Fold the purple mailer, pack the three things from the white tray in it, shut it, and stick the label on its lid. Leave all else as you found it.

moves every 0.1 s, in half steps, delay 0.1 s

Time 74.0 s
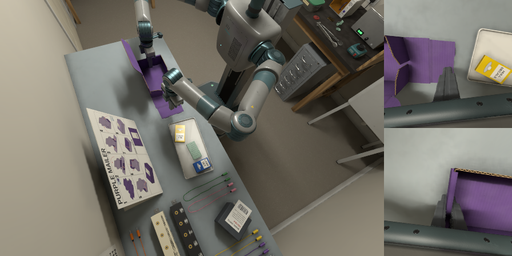C567 R457742451499600500543500410009e450665535 L496728367499600502553503415000e567662316

L521546463496540499500
L518566466496534499500
L511568479496522499500
L504556493
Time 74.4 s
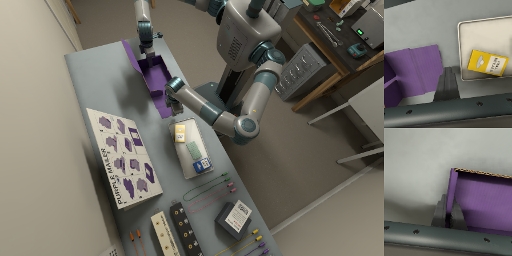C567 R457742451499600500543500410009e450665535 L500737360500600500532500405000e570668314

L498532506
L496516513
L492504518
L491504520
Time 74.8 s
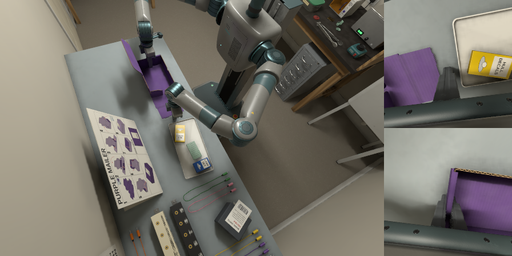C567 R457742451499600500543500410009e450665535 L500742361501600499530499405000e569670314

L492502518502500501500
L496500511
hold
L499500504
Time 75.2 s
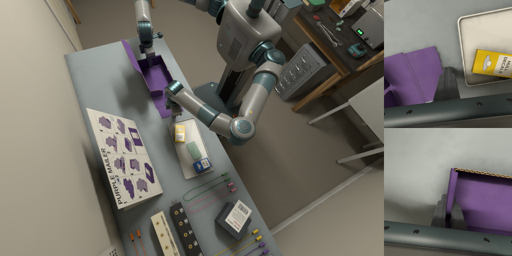C567 R457742451499600500543500410009e450665535 L499742363500600499530499405000e568670315

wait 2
L498496506500500506500
L498492506498500512500
L498488506496500520500
L498488506494500525500
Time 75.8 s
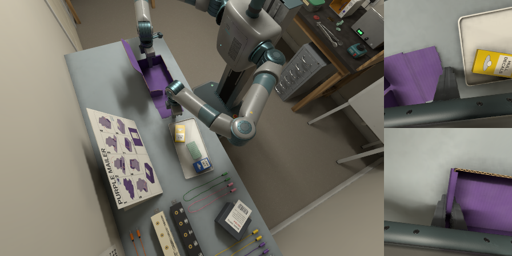C567 R457742451499600500543500410009e450665535 L498742363496600498530499405000e570669314

L498490506496502530500
L498492506501502536500
L498490506506498534500
L497490508510492527500
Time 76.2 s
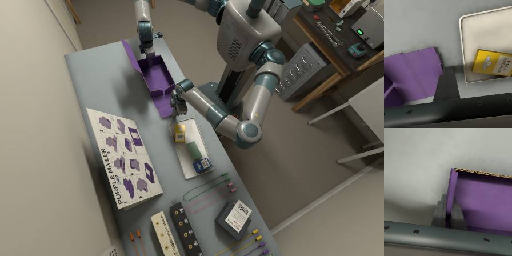C567 R457742451499600500543500410009e450665535 L498740363477597496529503404000e579671310

L497490508512488521500e540510486
L497490508513486519500
L499484510519484519500
L498476512526482517500
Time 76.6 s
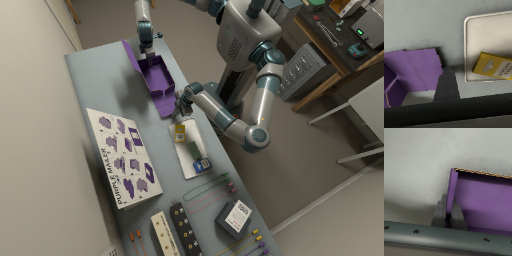C567 R457742451499600500543500410009e450665535 L498739363464593500535513407000e587673307

L496460518534486513500
L492448523537492508500
L485446525536500499500
L482452523531508489500
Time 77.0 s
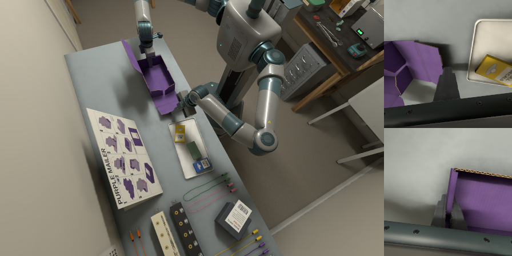C567 R457742451499600500543500410009e450665535 L497732366458589515541533415000e594674306

L476458521527512484500
L476460521527514484500
L478462527529514489500
L484464530532512494500
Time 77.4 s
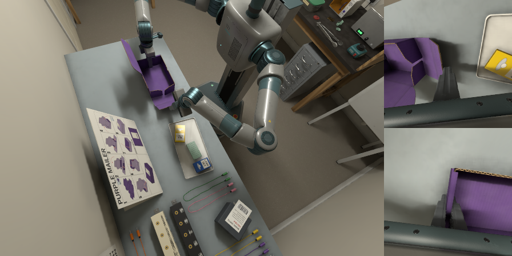C567 R457742451499600500542500409009e450665535 L494725370468589533539544419000e589673307

L487468534533512496500
L489470532532510498500
L492480523523506499500
hold
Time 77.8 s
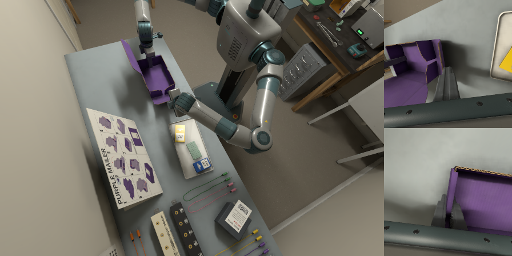C567 R457742451499600500542500409009e450665535 L492720375474582552535558426000e587676308

hold
hold
L499500502500500500500
L498500506502500501515
